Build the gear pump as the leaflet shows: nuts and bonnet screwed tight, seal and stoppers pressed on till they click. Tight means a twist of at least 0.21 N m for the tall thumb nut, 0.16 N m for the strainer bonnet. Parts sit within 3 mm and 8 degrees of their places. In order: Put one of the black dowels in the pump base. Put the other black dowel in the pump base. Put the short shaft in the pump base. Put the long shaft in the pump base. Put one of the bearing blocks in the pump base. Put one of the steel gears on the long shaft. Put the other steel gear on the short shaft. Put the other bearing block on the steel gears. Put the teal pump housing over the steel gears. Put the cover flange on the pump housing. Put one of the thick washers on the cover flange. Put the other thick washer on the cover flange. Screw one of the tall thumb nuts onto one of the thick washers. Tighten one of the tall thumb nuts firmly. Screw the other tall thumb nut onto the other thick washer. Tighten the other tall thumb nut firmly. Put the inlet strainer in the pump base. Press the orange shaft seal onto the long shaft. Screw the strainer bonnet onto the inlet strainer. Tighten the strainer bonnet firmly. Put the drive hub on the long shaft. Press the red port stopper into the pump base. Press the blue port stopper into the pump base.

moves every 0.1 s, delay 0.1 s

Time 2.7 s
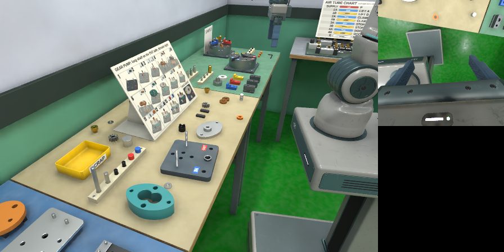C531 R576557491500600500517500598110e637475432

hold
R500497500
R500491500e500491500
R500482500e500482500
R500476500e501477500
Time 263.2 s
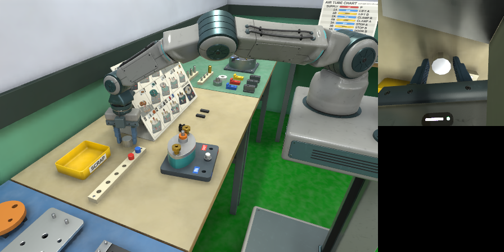C531 R443634442500600500600500491047e517535415

R500500500500500500494
hold
hold
hold
R501500500500500500484
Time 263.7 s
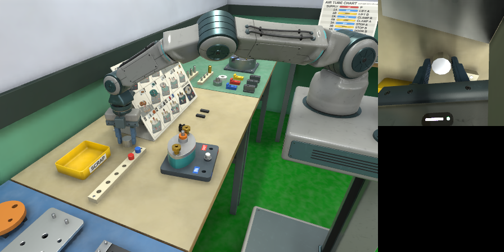C531 R443634442500600500600500491041e517535415

hold
hold
R500500500
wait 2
R500490500
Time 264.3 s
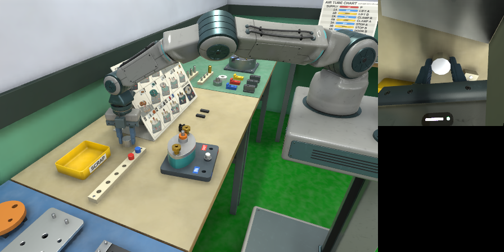C531 R443634442500600500600500491034e517535415

R500480500
R500469500
R501464500
R504461499500498500500e508474492
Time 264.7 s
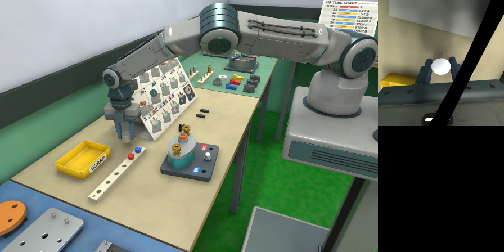C531 R443625442499600500600501491034e519527414

R512463496500494500500
R530470489500484499500
R547478482500473499500
R557484478500464500500
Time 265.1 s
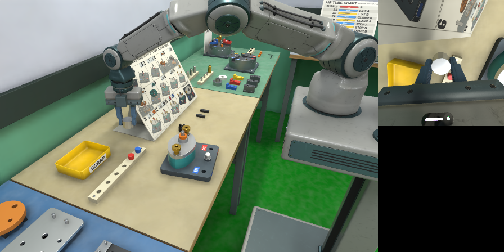C531 R452612439499600500600501507034e526510408

R560488477501459499500
R560490478501457499500
R558491478500456499500
R558493479500455499500
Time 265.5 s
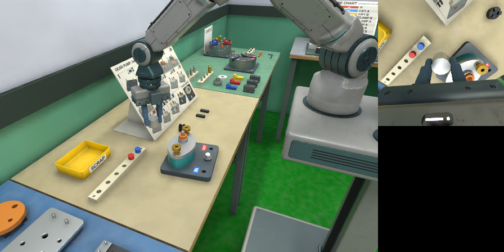C531 R479606428499600500574501567034e541488405

R558498479500456499500e532468504
R558506478500458499500
R556516479500462499500
R548527483500470500500
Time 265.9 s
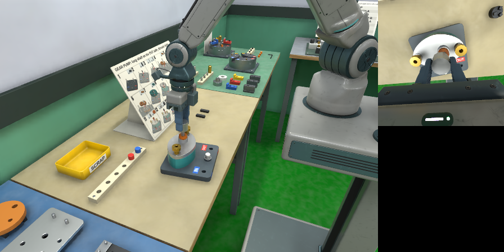C531 R500607420499600500528500596034e552477408

R537533487500479500500
R523530491500488499500
R512522495500494499500
R504511499
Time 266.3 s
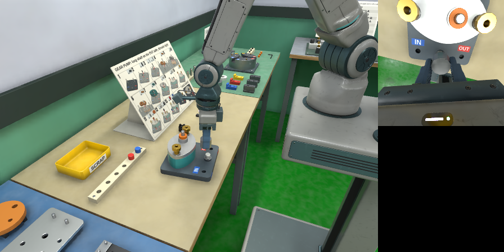C531 R514619415500600500501500600034e548480409

hold
hold
hold
R500500500
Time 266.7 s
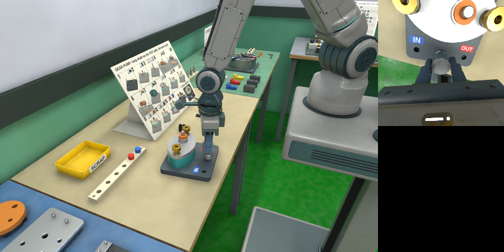C531 R514621415500600500500500600034e547481410

R500502500
R500504500
R500505500
R500506500
R500506500
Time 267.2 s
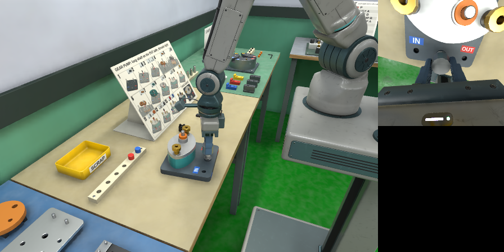C531 R514623415500600500500500600034e546482410

R500505500
R500505500
R500505500
R500505500
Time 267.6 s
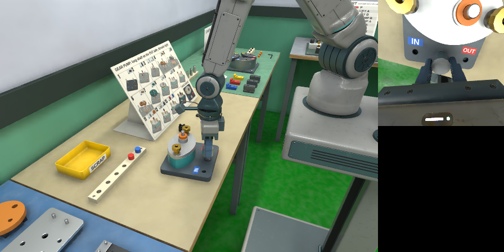C531 R514625415500600500500500600034e544484410

R500505500
R500505500
R500505500
R500505500
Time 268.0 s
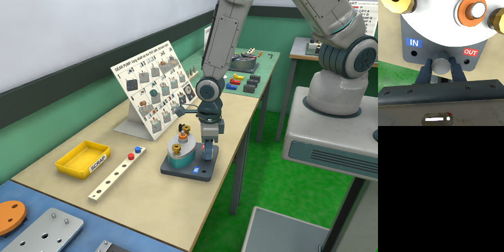C531 R514628415500600500500500600034e542486411

R500505501
hold
R500500500
hold
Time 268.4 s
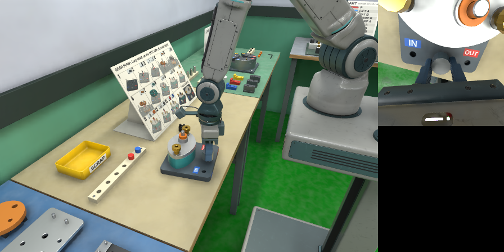C531 R515629415500600500500500600034e542486411

hold
hold
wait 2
R499500500500509501500
R499501500500519501500
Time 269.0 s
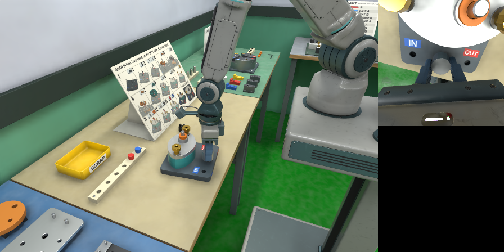C531 R515629415500600500501500600034e542486411

R499501500500534500500
R500501500500547500500
R500501500500553501500
R500501500500554500500
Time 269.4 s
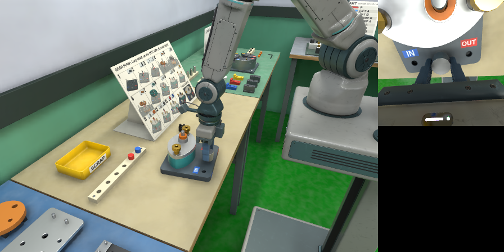C531 R515629415500600500561500579034e543487405

R500501500500554500500
R500501500500554500500
R500501500500554500500
R500501500501555500500e505509474
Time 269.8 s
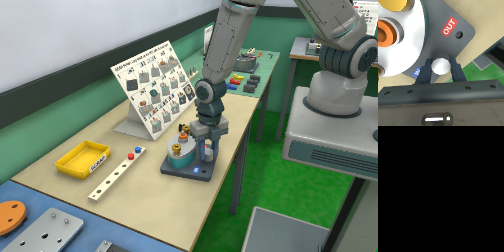C531 R515629415500600500597500524034e544489397

R500501500500555500500
R500501501500554500500e505510476
R500501500501554500500
R500501500501554500500
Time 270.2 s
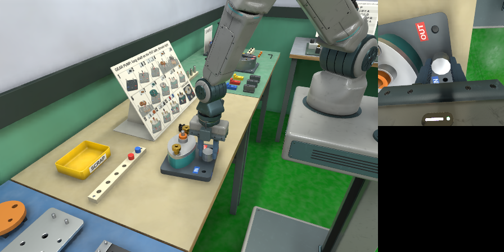C531 R514629415500600500585500448034e547493387

R500501500500554500500
R500501500500554501500
R500501500500554500500
R500501500500554500500e504511483
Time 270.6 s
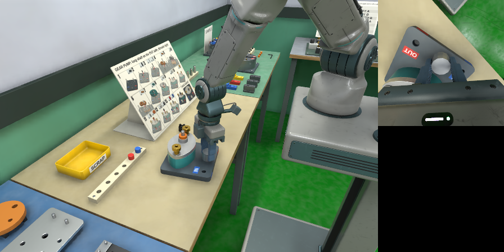C531 R514629415500600500514500401034e548496381

R500501500501554500500
R500501500500552500500
R500501500500541500500
R500501500501526500514
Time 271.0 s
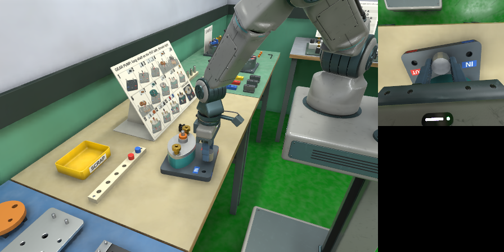C531 R514629415500600500446500416034e549500375

R500501500500505500508
R500501500500486500500e500499500
R501500501500465500500
R501500500500450500500
